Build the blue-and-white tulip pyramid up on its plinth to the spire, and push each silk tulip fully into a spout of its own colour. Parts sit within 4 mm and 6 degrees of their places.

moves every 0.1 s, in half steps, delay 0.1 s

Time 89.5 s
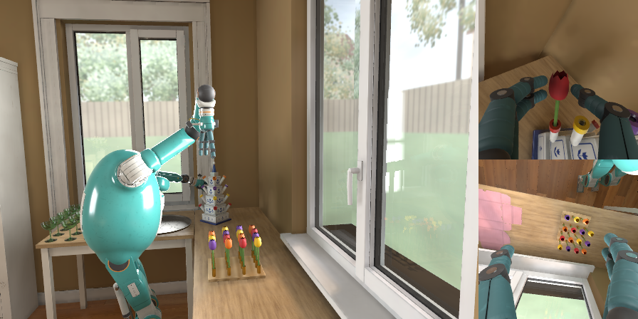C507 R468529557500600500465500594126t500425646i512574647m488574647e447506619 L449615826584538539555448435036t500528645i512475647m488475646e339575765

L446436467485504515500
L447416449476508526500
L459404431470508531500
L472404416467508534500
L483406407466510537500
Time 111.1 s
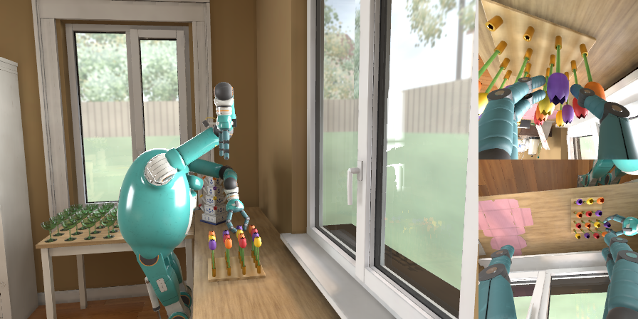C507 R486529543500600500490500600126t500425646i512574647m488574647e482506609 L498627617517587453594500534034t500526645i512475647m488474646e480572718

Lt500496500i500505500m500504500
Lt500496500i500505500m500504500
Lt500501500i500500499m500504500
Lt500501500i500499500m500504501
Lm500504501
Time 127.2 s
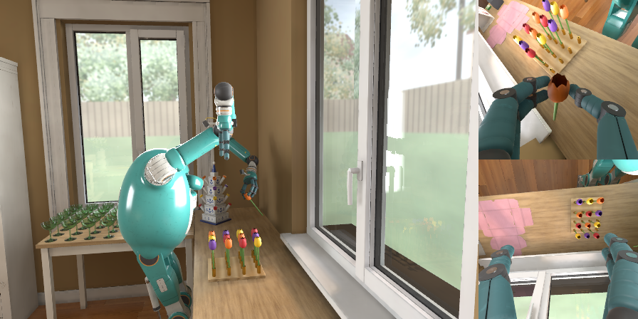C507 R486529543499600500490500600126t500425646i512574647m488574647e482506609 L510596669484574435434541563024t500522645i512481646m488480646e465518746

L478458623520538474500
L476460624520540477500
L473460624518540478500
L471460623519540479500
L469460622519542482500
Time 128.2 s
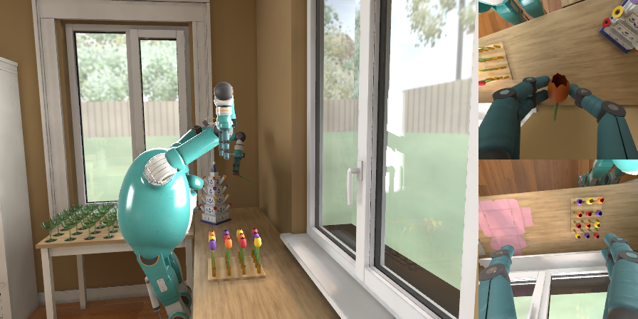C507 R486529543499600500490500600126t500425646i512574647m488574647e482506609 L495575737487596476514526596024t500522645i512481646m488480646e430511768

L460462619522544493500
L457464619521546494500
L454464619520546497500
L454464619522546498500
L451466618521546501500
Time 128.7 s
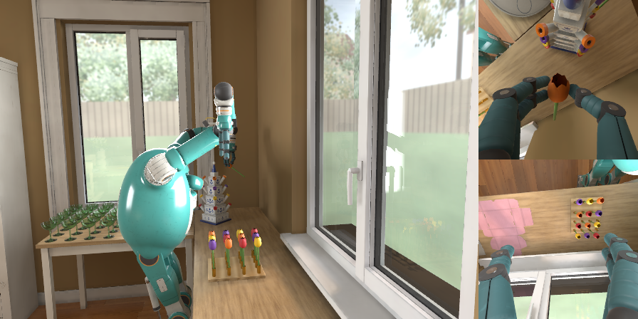C507 R486529543499600500490500600126t500425646i512574647m488574647e482506609 L483565770489599499554506584024t500522645i512481646m488480646e415515774

L448466618522546503500
L446468615524548504500
L443468615523548507500
L440470614526548510500
L441474611527550512500
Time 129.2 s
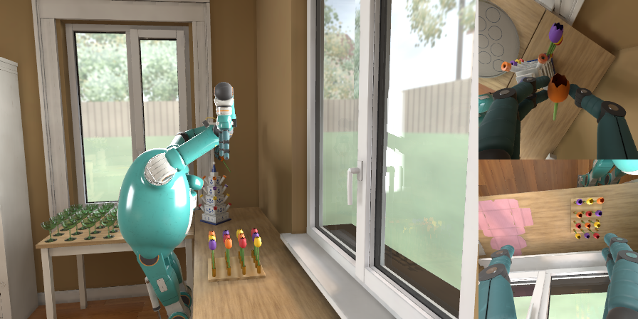C507 R486529543499600500490500600126t500425646i512574647m488574647e482506609 L469556803492597524585494552024t500522645i512481646m488480646e403521776

L445480601527548514500e459536507
L449488584525544516500e465536505
L467498557520534512500
L479504535513522510500
L491504515508512507500
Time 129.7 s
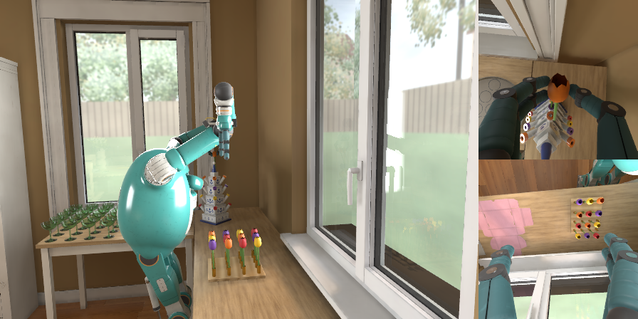C507 R486529543500600500490500600126t500425646i512574647m488574647e482506609 L455551828496588547599498512024t500522645i512481646m488480646e393529778

hold
L500500500
hold
L502502499502498499500
L501514489502496496500
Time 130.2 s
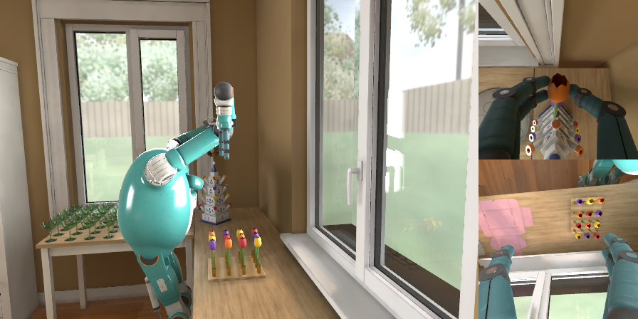C507 R486529543499600500490500600126t500425646i512574647m488574647e482506609 L454552830496587550600500507024t500522645i512481646m488480646e391530778

L501524479501496494500
L503526478
L502524483
L502522486
L500522484499500498500
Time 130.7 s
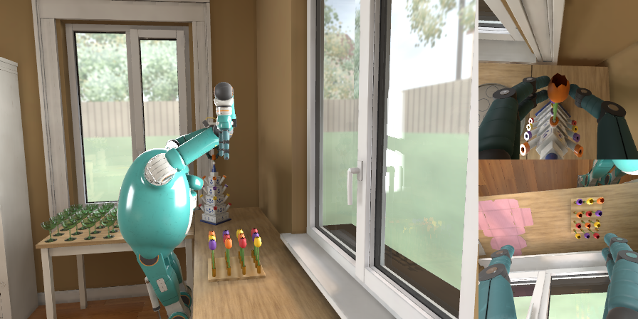C507 R486529543499600500490500600126t500425646i512574647m488574647e482506609 L454558825498586551600498509024t500522645i512481646m488480646e388533777

L501526482
L501534476
L503538475
L503536478e492514499
L502522486e498514501
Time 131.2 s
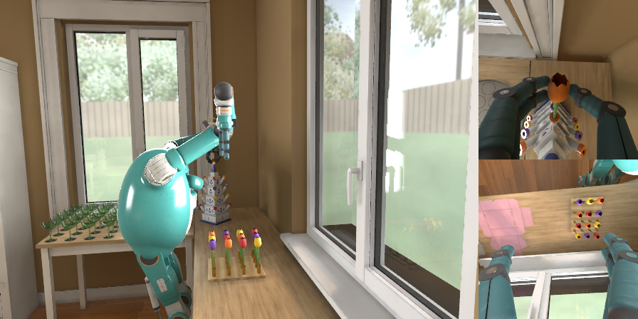C507 R486529543499600500490500600126t500425646i512574647m488574647e482506609 L455565820498586550600497509024t500522645i512481646m488480646e385535777

Le501508502
L499502498
hold
hold
L500506497
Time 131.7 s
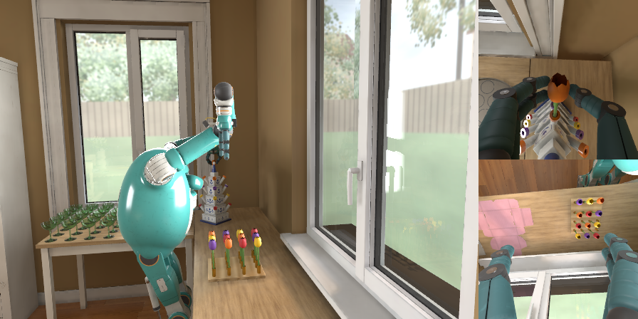C507 R486529543499600500490500600126t500425646i512574647m488574647e482506609 L455567818498586550600497509024t500521645i512481646m488480646e385536777

Lt500488496i500509498m500509498
Lt500496499i500503499m500503499
Lt500501500i500499500m500499500
L500502500t500502500i500498500m500498500
L500500500t500503500i500497500m500497500
L500488497t500504500i500496500m500496500
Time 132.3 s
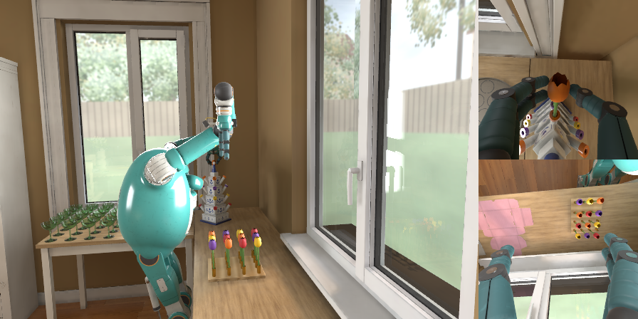C507 R486529543499600500490500600126t500425646i512574647m488574647e482506609 L455567818498587550600497509029t500524645i512479646m488478646e385537777

L499474493t500508500i500491500m500492500
L502456486
L505444478
L523442451494502505500
L543452422486506508500
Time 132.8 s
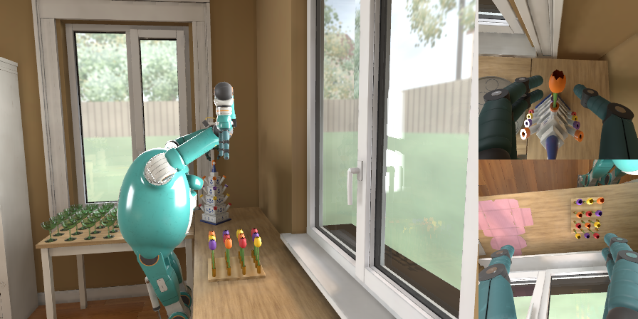C507 R486529543500600500490500600126t500425646i512574647m488574647e482506609 L456557814498587549600497509045t500532645i512470646m488470646e387534777

L559472404483508508500
L563492396481506508500
L562506392481506508500
L561516390482508507500
L561522390482508507500
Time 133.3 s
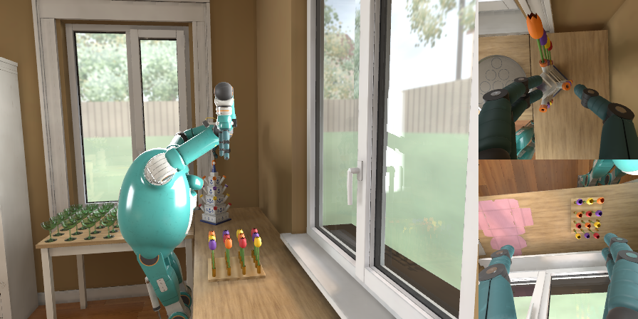C507 R486529543499600500490500600126t500425646i512574647m488574647e482506609 L472553786494593535600506502045t500532645i512469646m488470646e403520776

L561524390482508507500
L558526390482506507500e564462474
L554530388483506504500
L551530388483508504500
L549532389483508504500
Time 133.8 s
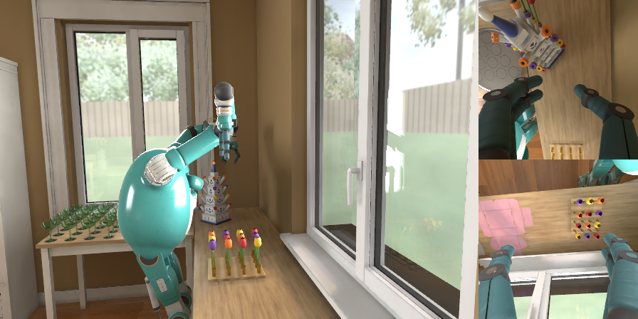C507 R486529543499600500490500600126t500425646i512574647m488574647e482506609 L487561755490597521599512494046t500532645i512469646m488470646e421510770

L549536389483506504500e568480463
L545538387483506504500e568486461
L543538387484508502500e573498460
L543538387483508501500
L541540388481508502500
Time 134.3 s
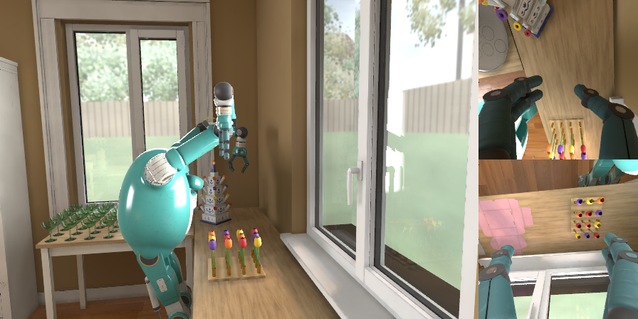C507 R486529543499600500490500600126t500425646i512574647m488574647e482506609 L500571723487599507598514485046t500532645i512469646m488470646e442506759

L540538386481506502500
L536540384484506502500
L533542384483508501500e563516442
L531542385483508501500
L530542387483506501500
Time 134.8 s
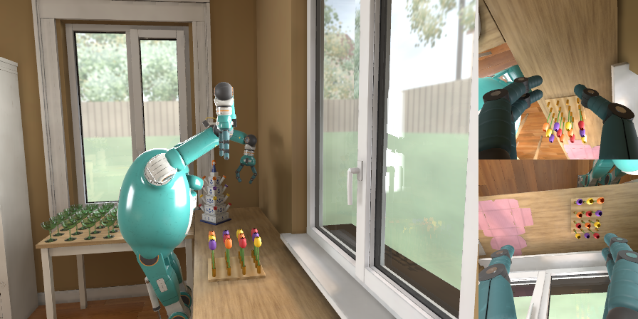C507 R486529543500600500490500600126t500425646i512574647m488574647e482506609 L509582691484598492596513476046t500532645i512469646m488470646e461510745

L528546385483506501500
L527544384482506499500
L523544384482506499500
L520546384483508501500
L517546384482508499500e538544426
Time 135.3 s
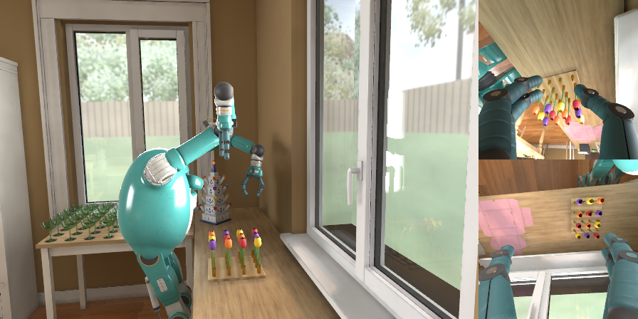C507 R486529543499600500490500600126t500425646i512574647m488574647e482506609 L516594658482596477594511468046t500532645i512469646m488470646e476520727

L514548383482506499500
L512548383482506499500
L510550384480506498500
L505550394480506498500
L502548406482506499500
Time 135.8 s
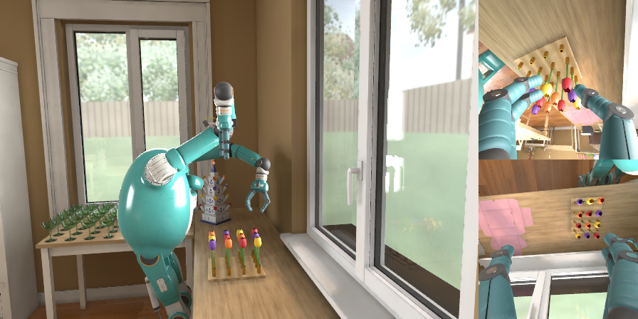C507 R486529543500600500490500600126t500425646i512574647m488574647e482506609 L520607626480590462592504461046t500532645i512469646m488470646e485535706

L499540432486504498500
L498530456490502497500
L498516478
hold
L501500502500500500500
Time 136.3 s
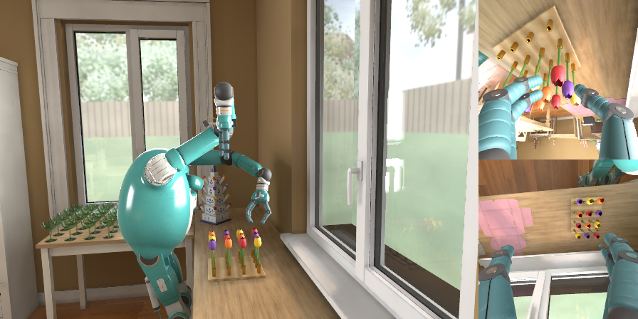C507 R486529543500600500490500600126t500425646i512574647m488574647e482506609 L519615612479587455591500458046t500532645i512469646m488470646e486546694

L501500502
hold
L499502498
L497516490
L493530482
L491540476
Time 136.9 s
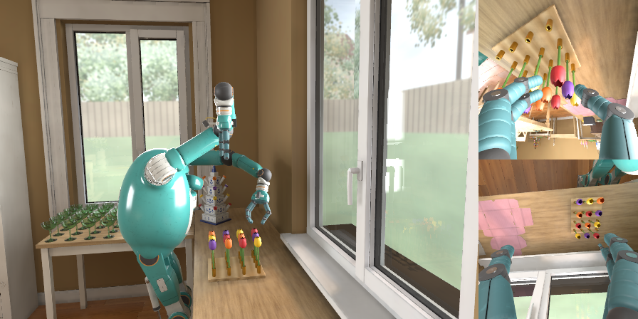C507 R486529543500600500490500600126t500425646i512574647m488574647e482506609 L519617611479587455591500458046t500532645i512469646m488470646e486547693

L488542476t500497500i500503500m500502500
L491536479t500496500m500503500
L494526487t500497500
L497516493t500496500i500505500m500504500
Lt500496500i500505500m500504500
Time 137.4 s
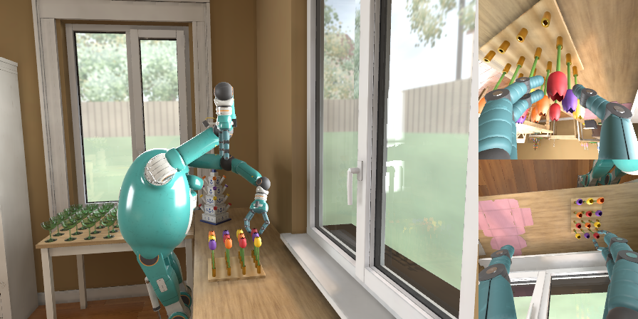C507 R486529543499600500490500600126t500425646i512574647m488574647e482506609 L517626605479587455591500458040t500529645i512472646m488472646e485553688

Lt500496500m500504500
Lt500496500i500505500m500504500
Lt500496500i500505500m500504500
Lt500496500m500504500
Lt500499500i500500501m500504500
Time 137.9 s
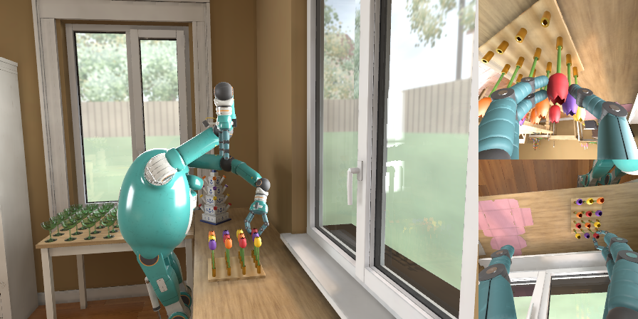C507 R486529543499600500490500600126t500425646i512574647m488574647e482506609 L517627605479587455591500458028t500523645i512478647m488478646e485554687

Lt500501500i500499500m500504500
Lm500504500
Li500500499m500501500
Lt500494499i500505499m500502500
Lt500490497i500507498m500503499
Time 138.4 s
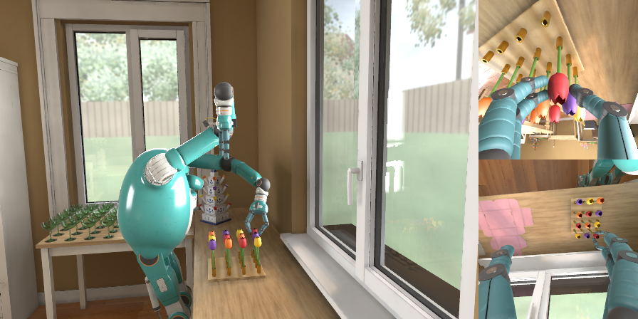C507 R486529543499600500490500600126t500425646i512574647m488574647e482506609 L517627605479587455591500458028t500525646i512478647m488481646e485554687

hold
L500496500t500491497i500507498m500506498
L500474500t500491497i500509497m500507497
L500450500t500490497i500510497m500508497
L501438504500498500500t500489496
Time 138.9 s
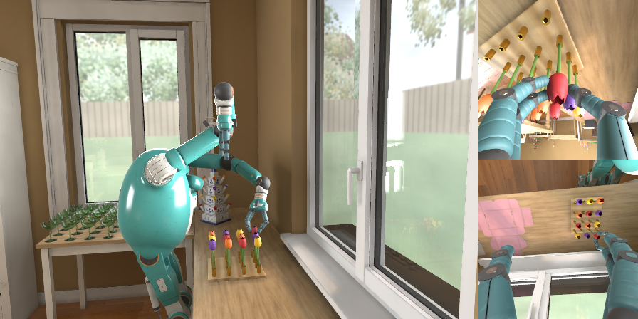C507 R486529543499600500490500600126t500425646i512574647m488574647e482506609 L517623605479587455591500458024t500522645i512479646m488482646e485552688

L498438514502494503500i500510497
L499450547510480510500t500488496
L498464584518466516500i500511497m500508498e500440561
L499474611522458518500t500487496
L499476624524458517500t500486495i500513496m500510497
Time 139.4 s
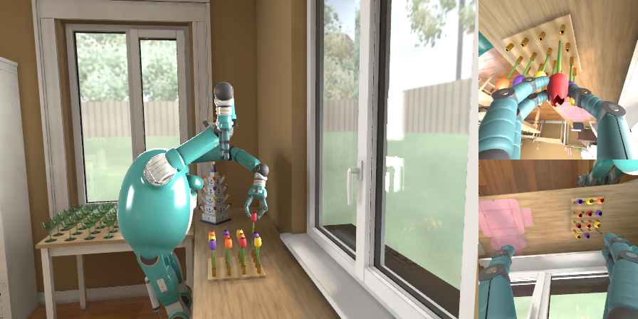C507 R486529543499600500490500600126t500425646i512574647m488574647e482506609 L516610618480589459597511476024t500521645i512479646m488482646e485539698

L497482628522458515500t500485495
L497484628521460514500i500514496m500511496
L498484629521460514500
L498486629520462512500
L497486628519462511500
